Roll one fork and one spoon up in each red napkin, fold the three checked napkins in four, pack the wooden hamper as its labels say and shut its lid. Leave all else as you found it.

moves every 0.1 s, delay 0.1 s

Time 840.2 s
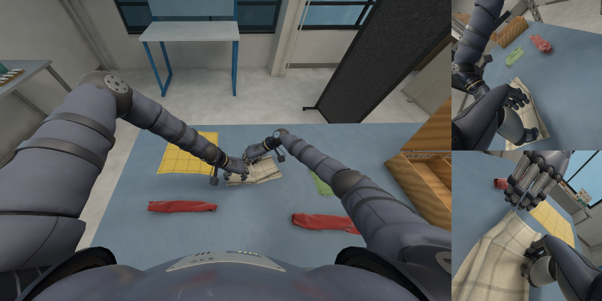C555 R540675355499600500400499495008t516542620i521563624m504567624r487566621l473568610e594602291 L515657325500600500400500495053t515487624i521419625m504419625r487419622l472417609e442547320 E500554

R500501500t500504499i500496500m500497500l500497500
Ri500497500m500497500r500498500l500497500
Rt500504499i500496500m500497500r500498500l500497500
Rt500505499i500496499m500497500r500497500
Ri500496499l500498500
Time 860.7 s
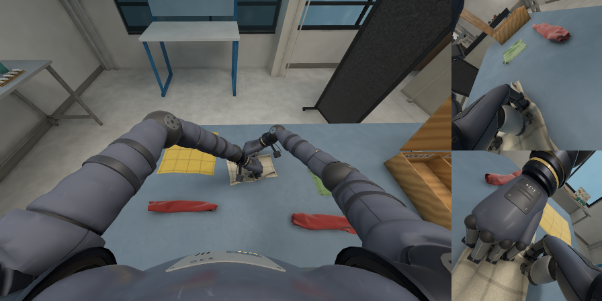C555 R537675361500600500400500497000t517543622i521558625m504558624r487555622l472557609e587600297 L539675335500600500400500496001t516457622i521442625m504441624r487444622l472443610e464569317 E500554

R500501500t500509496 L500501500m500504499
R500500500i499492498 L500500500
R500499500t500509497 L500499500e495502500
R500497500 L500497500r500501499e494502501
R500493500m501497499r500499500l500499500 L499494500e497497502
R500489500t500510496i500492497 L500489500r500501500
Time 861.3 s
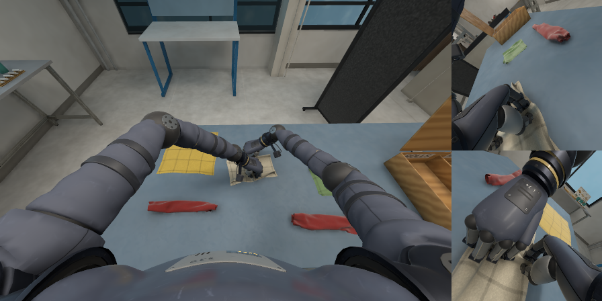C555 R537674361500600500400500497000t517543622i521557625m504558624r487554622l472556609e588600296 L538674335500600500400500497000t516457622i521442625m504442624r487445622l472443610e463569317 E500554

R500486500m500497499r500499500 L500485500l501501500
R500484499500500501500 L500483499
R500482500 L500483500e494487503
R500482500 L500483500
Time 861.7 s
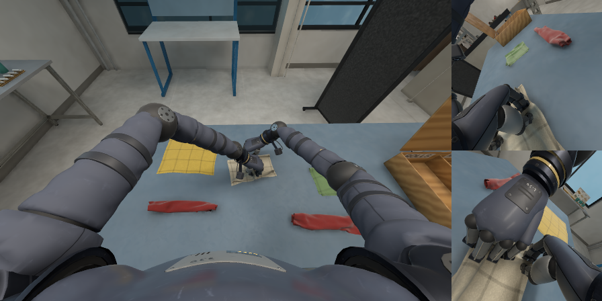C555 R537668361499600500400499497000t517543622i521557625m504557624r487553622l472555609e591598296 L538668335500600500400500497000t516457622i521442625m504442624r487446622l473444610e462563318 E500554

R499484500 L500485500
R500488500 L500487500
R500493500 L500493500
hold
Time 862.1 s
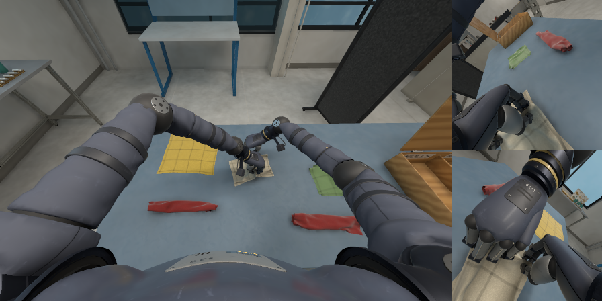C555 R537662361499600500400499497000t517543622i522557625m504557624r487553622l472555609e594596296 L539662335500600500400500497000t516457622i521442625m504442624r487446622l473444610e461558319 E500554

hold
hold
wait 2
R499500499
hold
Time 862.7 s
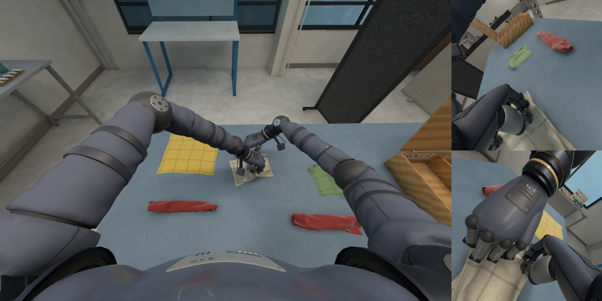C555 R537661361499600500400499497000t517543622i522557625m504557624r487553622l472555609e594596296 L538661335500600500400500497000t516457622i521442625m504442624r487446622l473444610e461557319 E500554

hold
hold
R499494500 L499493498e494496501
R498486500 L498486497
R497481499 L497481498
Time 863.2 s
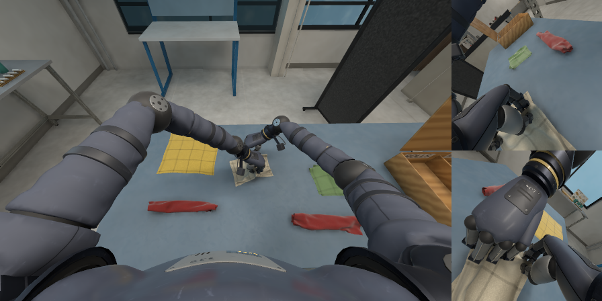C555 R537660361499600500400499497000t517543622i522557625m504557624r487553622l472555609e594596296 L538660335500600500400500497000t516457622i521442625m504442624r487446622l473444610e460557319 E500554

R496479497 L496479497e493483502
R496477496e505497500 L495477496e489481501
R494476495e508491501 L494477495
R492477493e509489502 L492477493
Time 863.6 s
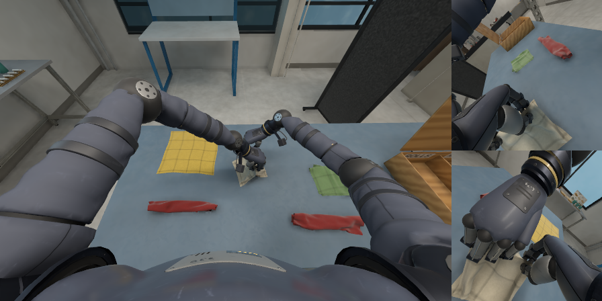C555 R535651360499600500400499497000t517543622i522557625m504557624r487553622l472555609e597594296 L537651334500600500400500497000t516457622i521442625m504442624r487446622l473444610e457549320 E500554

R491477492 L490477491
R489478490 L489477490
R488479490500501500500 L487479490499501500500
R487481489 L487482489
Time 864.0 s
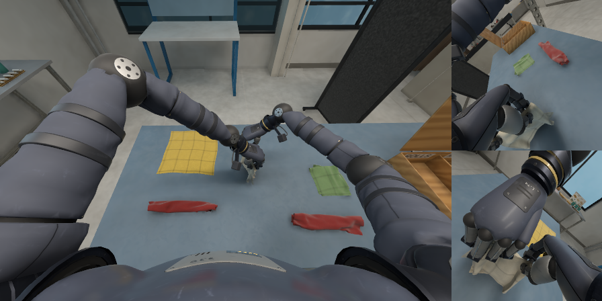C555 R532643357499600500400499497000t517543622i522557625m504557624r487553622l472555609e600590296 L533643331500600500400500497000t516457622i521442625m504442624r487446622l473444610e454538319 E500554

R486483489 L487484489500501500500
R488487490 L488486490500501500500
R491490492500501500500 L490489492
R495494495 L494494495
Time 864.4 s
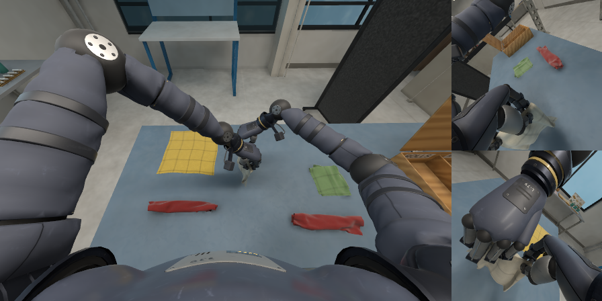C555 R526635352499600500400499498000t517543622i522557625m504557624r487553622l472555609e602589296 L527634326501600500400501498000t516457622i521442625m504442624r487446622l473444610e449529318 E500554

hold
R500500500
hold
hold
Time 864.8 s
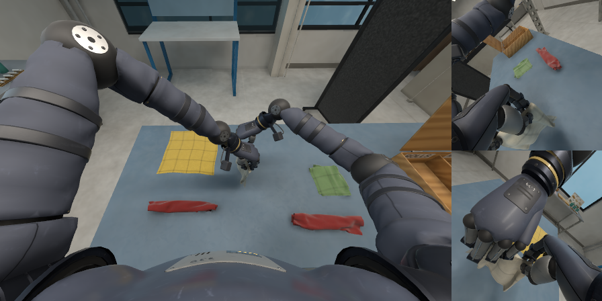C555 R525633351499600500400499498000t517543622i522557625m504557624r487553622l472555609e602588296 L526633325500600500400500498000t516457622i521442625m504442624r487446622l473444610e448527317 E500554

hold
L499500499
hold
L499500500
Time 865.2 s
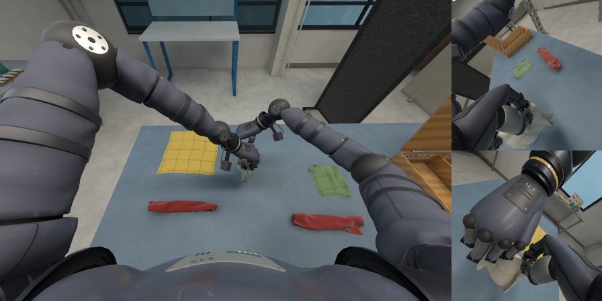C555 R525633351499600500400499498000t517543622i522557625m504557624r487553622l472555609e602588296 L526633325500600500400500498000t516457622i521442625m504442624r487446622l473444610e447527317 E500554

hold
hold
hold
hold
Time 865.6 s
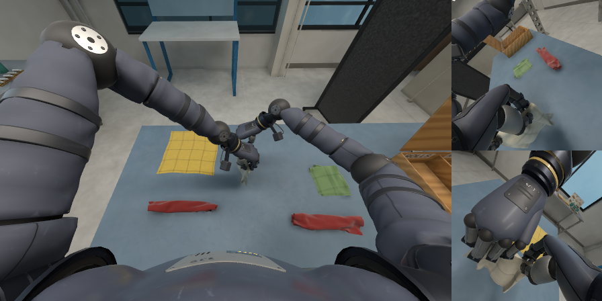C555 R525633351499600500400499498000t517543622i522557625m504557624r487553622l472555609e602588296 L525633325500600500400500498000t516457622i521442625m504442624r487446622l473444610e447527317 E500554

hold
hold
hold
hold
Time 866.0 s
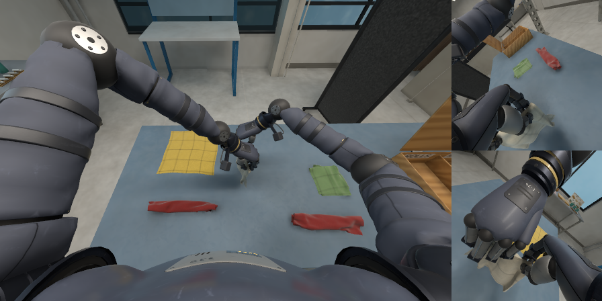C555 R525633351499600500400499498000t517543622i522557625m504557624r487553622l472555609e602588296 L525633325500600500400500498000t516457622i521442625m504442624r487446622l473444610e447527317 E500554

hold
hold
hold
R507499500 L507499500
R515499500 L515499499
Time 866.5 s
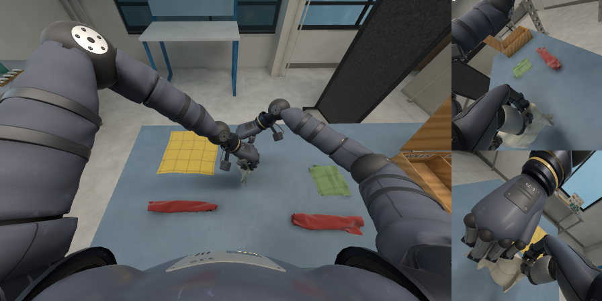C555 R525633351499600500400499498000t517543622i522557625m504557624r487553622l472555609e602588296 L525633325500600500400500498000t516457622i521442625m504442624r487446622l473444610e447527317 E500554

R522499499 L522499499
R525499498 L526499499e519504500
R527499499 L528499499e519506500
R528500500 L528499499e520508500
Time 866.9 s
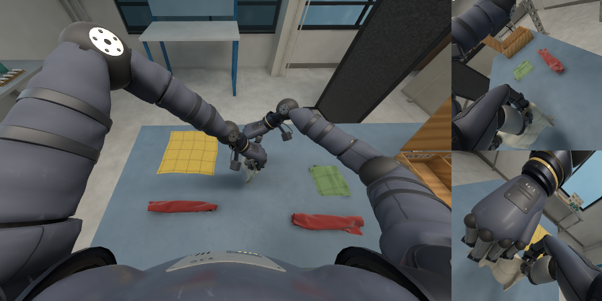C555 R533633350499600500400499498000t517543622i522557625m504557624r487553622l472555609e607587293 L534633324500600500400500498000t516457622i521442625m504442624r487446622l473444610e454528317 E500554

R529500500 L529499499e520510500
R531501499 L530500499e520510499
R531502499 L530502499e519513499
R530504499 L530504499e517519500
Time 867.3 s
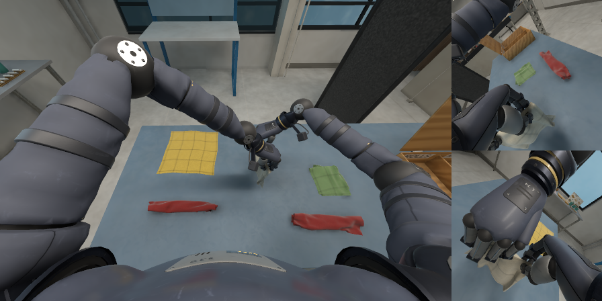C555 R546633350499600500400499498000t517543622i522557625m504557624r487553622l472555609e613586288 L546633324500600500400500498000t516457622i521442625m504443624r487446622l473444610e463532317 E500554

R527505500 L528505500e515521500
R524506500 L524506500e513519499
R521506500 L520506500e511519499
R516506499 L516506500e507517499
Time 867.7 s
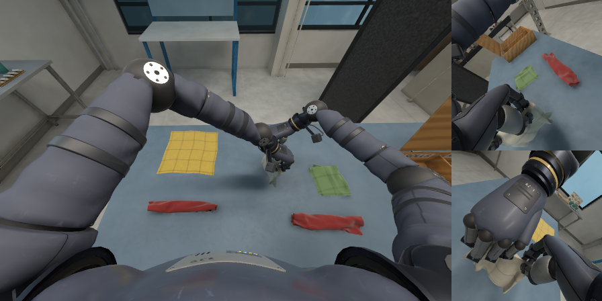C555 R556634350499600500400499498000t517543622i522557625m504557624r487553622l472555609e618585284 L557635324500600499400500498000t516457622i521442625m504443624r487446622l473444610e469541317 E500554

R508508499500500498500 L508507499501500498500e500516501
R499510500500500497500 L499510499501500497500e494512502
R493512500500500496500 L494512500500500496500e490513504
R491513500500500495500 L492513501500500495500e487516503
